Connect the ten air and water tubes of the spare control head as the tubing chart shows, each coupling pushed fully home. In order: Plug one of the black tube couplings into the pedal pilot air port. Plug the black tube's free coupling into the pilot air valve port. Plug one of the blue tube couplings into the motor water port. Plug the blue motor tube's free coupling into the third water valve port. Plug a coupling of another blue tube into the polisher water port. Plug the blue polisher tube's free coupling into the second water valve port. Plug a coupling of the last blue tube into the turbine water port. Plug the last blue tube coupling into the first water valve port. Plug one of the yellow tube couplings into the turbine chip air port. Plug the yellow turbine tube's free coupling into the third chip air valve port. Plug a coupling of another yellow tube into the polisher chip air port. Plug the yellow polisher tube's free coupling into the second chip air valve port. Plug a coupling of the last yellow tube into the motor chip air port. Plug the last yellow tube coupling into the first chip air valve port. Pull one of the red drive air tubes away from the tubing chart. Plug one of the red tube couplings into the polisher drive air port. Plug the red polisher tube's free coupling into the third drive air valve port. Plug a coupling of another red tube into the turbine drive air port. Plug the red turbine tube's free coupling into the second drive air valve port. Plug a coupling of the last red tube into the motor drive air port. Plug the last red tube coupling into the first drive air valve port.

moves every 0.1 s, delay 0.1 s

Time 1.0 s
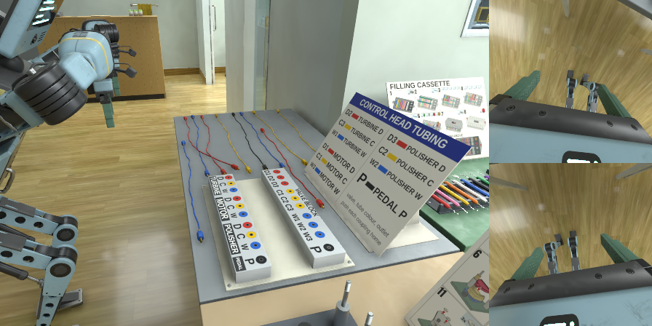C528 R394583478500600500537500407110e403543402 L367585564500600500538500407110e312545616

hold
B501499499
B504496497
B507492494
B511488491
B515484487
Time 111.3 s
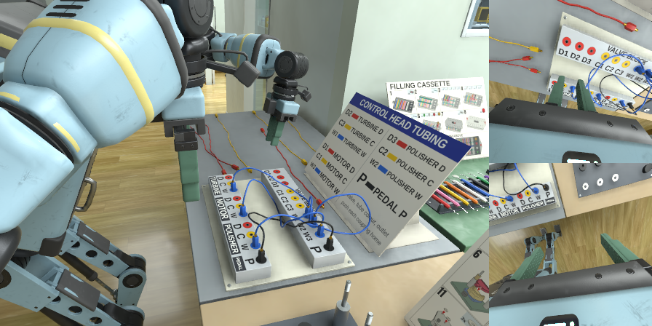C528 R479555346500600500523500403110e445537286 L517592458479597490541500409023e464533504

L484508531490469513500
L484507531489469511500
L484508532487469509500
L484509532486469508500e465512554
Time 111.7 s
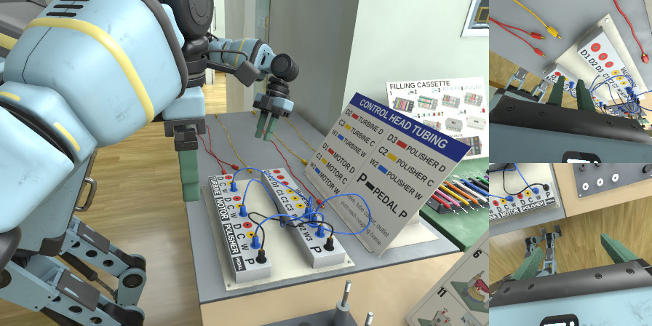C528 R479555346500600500523500403110e445537286 L511595471472589465578500437023e458538524

L484510532486469507500
L484513531485470505500
L483519531485470503500
L484523529485470501500
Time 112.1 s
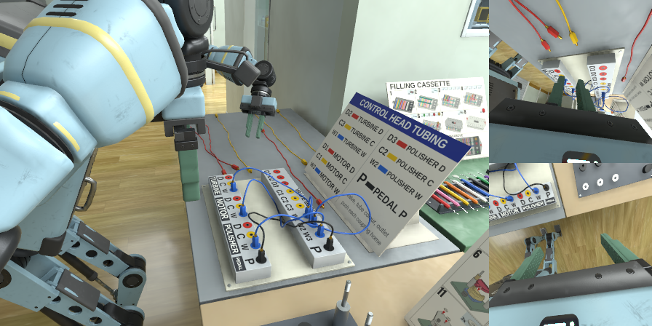C528 R479555346500600500523500403110e445537286 L504600485486576437598500478023e441544547

L486529523486472500500
L490531515488477499500
L494530509491484498500e473518511
L496526505495490498500
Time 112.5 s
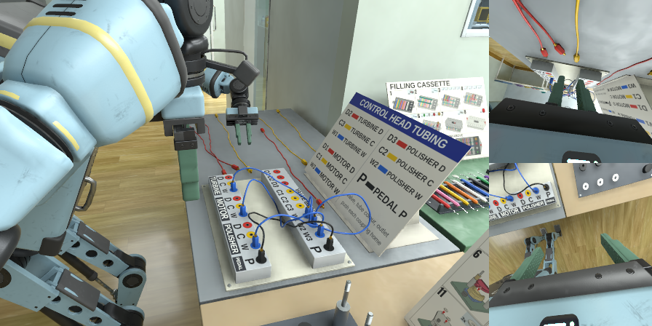C528 R479555346500600500523500403110e445537286 L499611495515561422598500519023e421555560

L498515501
hold
L500500500500500500500
hold
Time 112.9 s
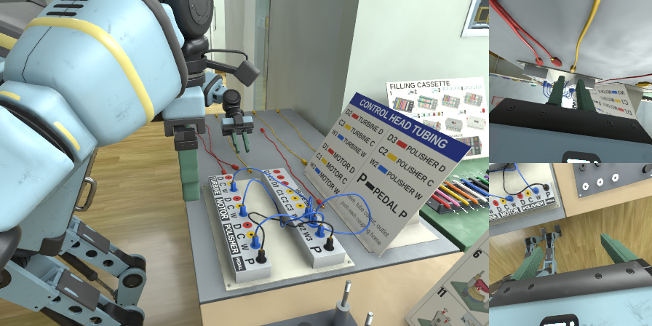C528 R479555346500600500523500403110e445537286 L498618496523558421596500527023e417558561

L501501498500499500500
L505505489500498500500
L509510478500496500500
L511515471500494500500
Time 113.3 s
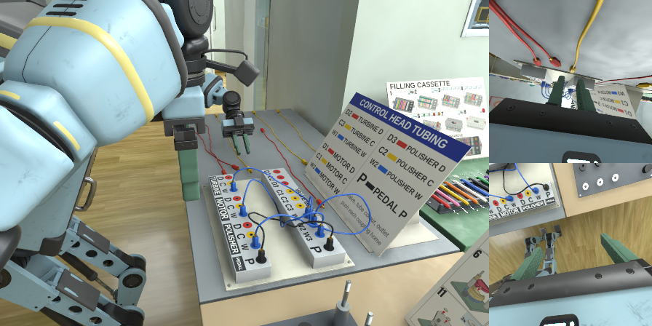C528 R479555346500600500523500403110e445537287 L499620493524557422595500530023e418559561

L511517472500494500500
L507516480
L504513492
L502509498500499500500
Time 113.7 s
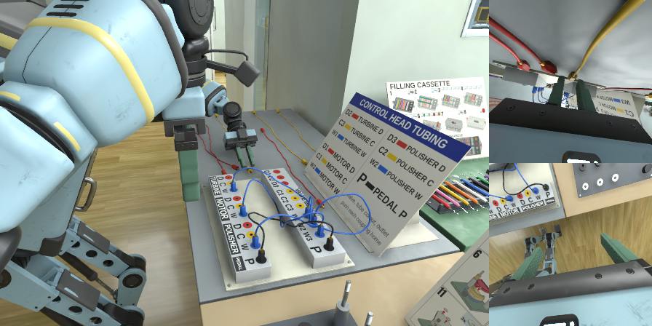C528 R479555346500600500523500403110e445537286 L503626483529557423593500536023e424563557

L500506499
L500504500
L500502500
hold
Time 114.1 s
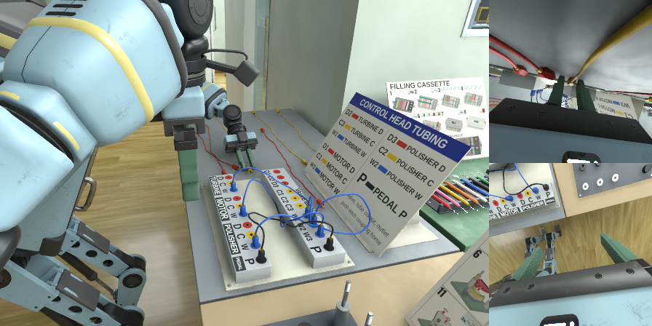C528 R479555346500600500523500403110e445537287 L503628483530557424593500536023e425564557

hold
L500502500500500500477
Le501497500
hold
hold
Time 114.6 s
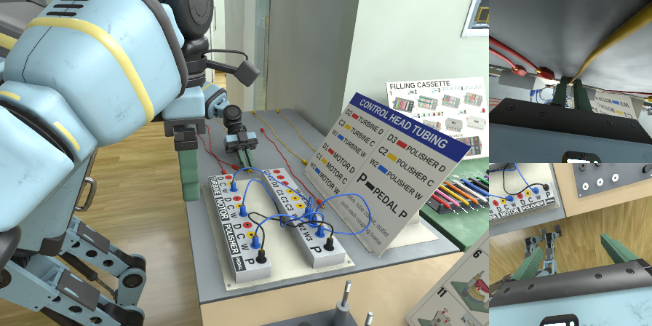C528 R479555346500600500523500403110e445537286 L503628483530557424593500536015e425564557

L499499499
L498490498501501501500
L499480496503503501500
L499476495507510502500
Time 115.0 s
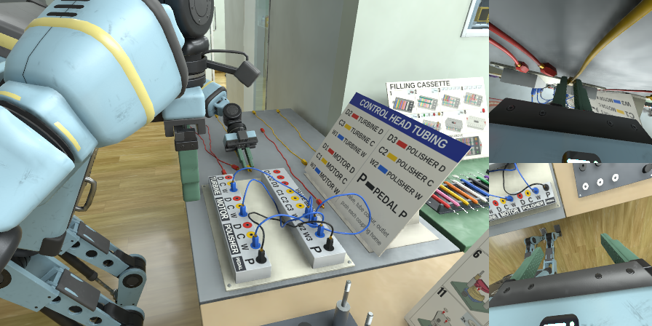C528 R479555346500600500523500403110e445537286 L503625482529558424593500536014e425563557

L498477495512517504500
L498478494517522504500
L498478492520525503500e533464478
L496479490521526501500e533464474
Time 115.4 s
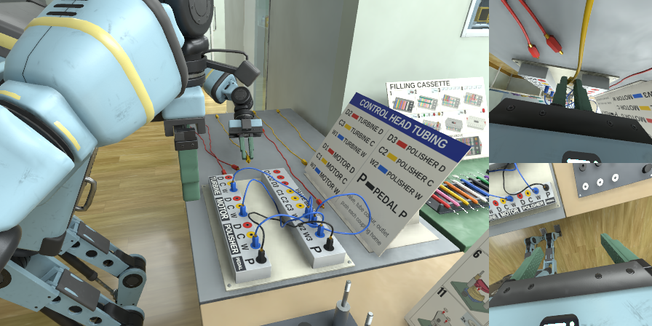C528 R479555346500600500523500403110e445537286 L502616479507573432599500510014e433551553

L495481489521527499500e531467471
L495483487521527497500
L495485486520526495500
L494487485519526493500
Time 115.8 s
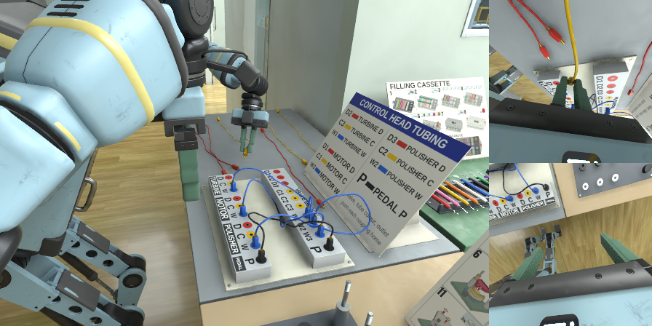C528 R479555346500600500523500403110e445537287 L500608474488590459596500471014e445537542

L494488484518526491500
L494489483517526489500e513472471
L494491483516526488500
L493493482515526486500
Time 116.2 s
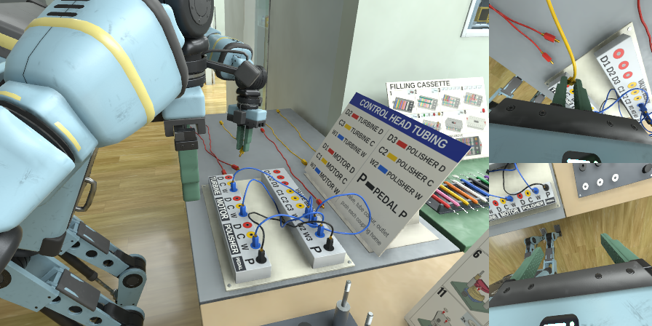C528 R479555346500600500523500403110e445537287 L497603467492599488578499437014e452526530

L493494482514526485500
L493494482512525484500
L493495480510526483500e501478479
L492498479508526482500e500480480
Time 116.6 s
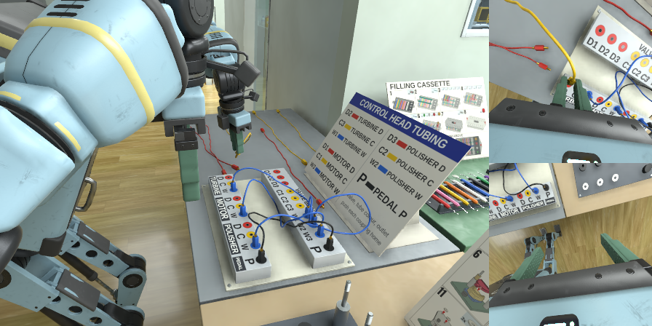C528 R479555346500600500523500403110e445537287 L494601460515599507548499412014e454516519

L492500478506526481500e500484482
L492506479504525481500
L493510481503524481500
L494517485501522483500
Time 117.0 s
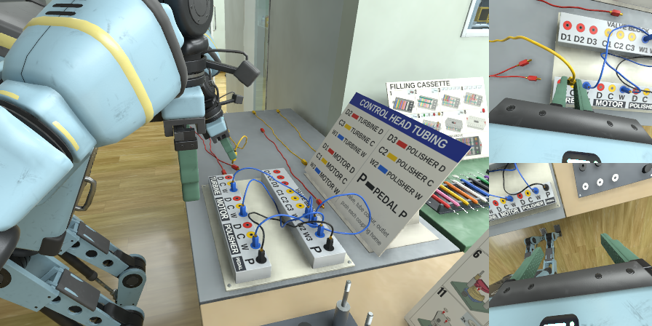C528 R479555346500600500523500403110e445536286 L490602451544590505512499401014e454510512

L496520489499518486500
L498522493499510492500
L499521496e509518495
L500512498
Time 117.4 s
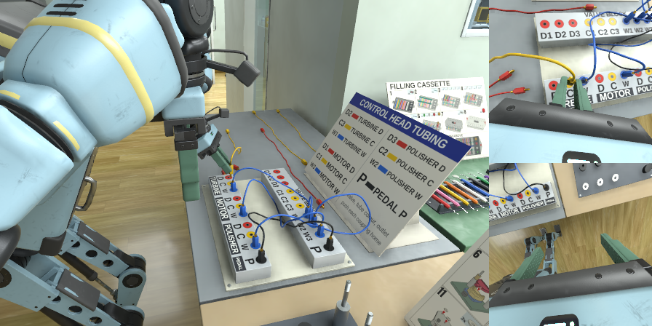C528 R479555346500600500523500403110e445536286 L488611447558581494490499400014e458517510

hold
L500500500
hold
hold
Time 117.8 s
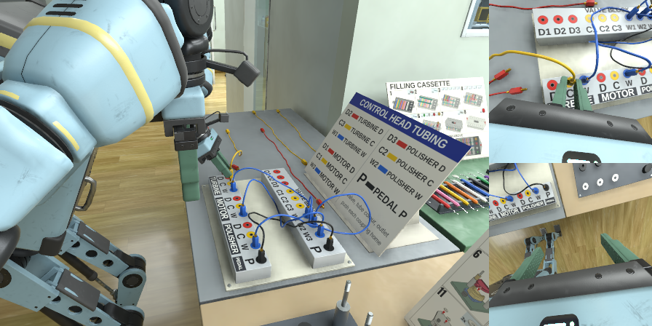C528 R479555346500600500523500403110e445536286 L488613447558581494491499400014e459519509

hold
L500502500500500499500
L500505500
L500507500501500499500
L500508500
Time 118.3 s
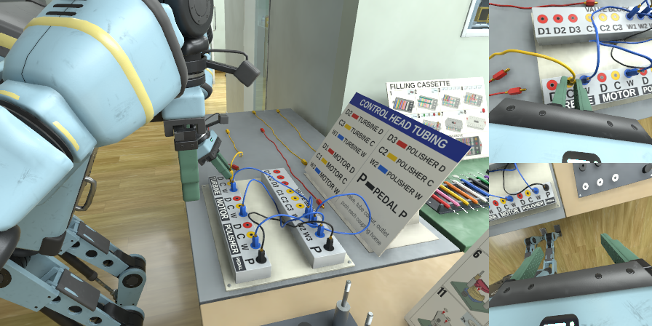C528 R479555346500600500523500403110e445536286 L488614446559581494491499400014e460520509

L499508500500500500500
L499508501
L498507500
L498505500500500502500
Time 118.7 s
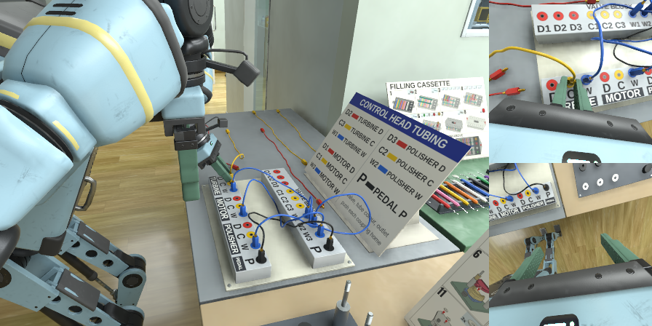C528 R479555346500600500523500403110e445536286 L489617447560580494491500400014e461523508

hold
hold
L498510500500500503500
L497515500500500504500e503507497
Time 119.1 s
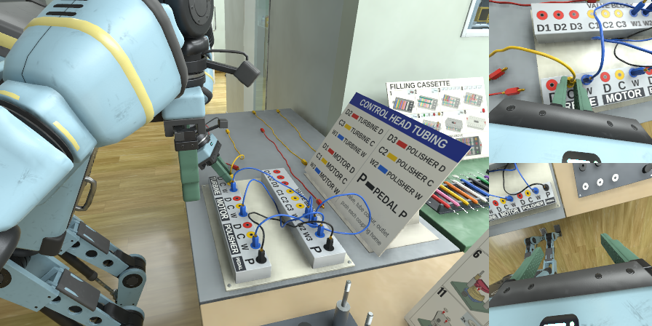C528 R479555346500600500523500403110e445536286 L489617447559580495491500400014e461523508

L497515501e503507498
Re499498500 L497509501e501503499
L498504500500501501500
L499500499500501500500
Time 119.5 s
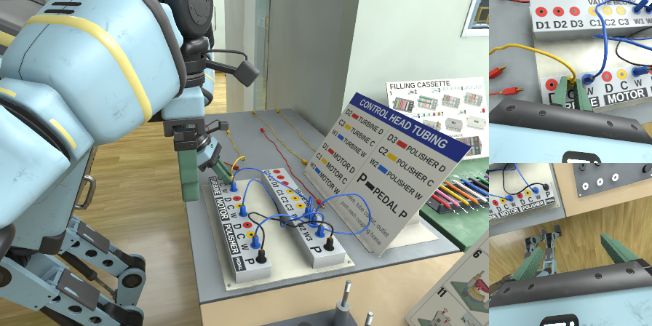C528 R479555346500600500523500403110e445536286 L489618447559581494491500400014e462524508

L500499499500500500500
hold
hold
hold
L499499499500500500510
